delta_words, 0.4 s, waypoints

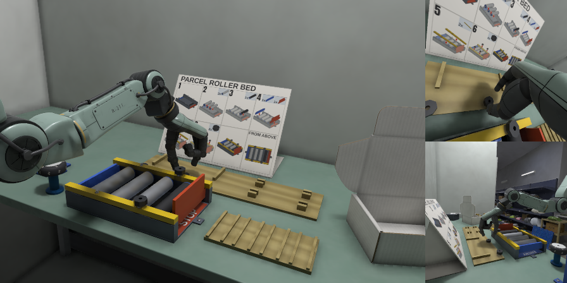R -56 401 879, -1 100 0, 83 1 56, 23, tips 19 27 149, 20 86 149, 8 52 89, -13 49 80. Camera 1283, 2 35 93, 100 -6 0

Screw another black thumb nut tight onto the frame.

R down 34 near 3 ccw 1 close 1t500500500i500499500m500501500r500500500
